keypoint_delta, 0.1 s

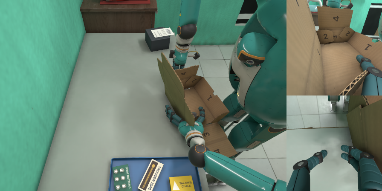R 151 654 696, -8 100 -1, 4 -1 -100, 34, tips 0 -27 146, 12 25 147, -12 25 147. L 175 669 501, -3 25 97, 100 1 3, 122, tips 0 67 146, 12 -73 147, -12 -72 147. Base. Camera 1500, 0 76 65, 100 0 0

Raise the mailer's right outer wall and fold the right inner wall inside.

R500500501499499504500499495t500498500i500501500m500501500 L500500501496500499505500499t500499500i500501500m500500500 B500500500
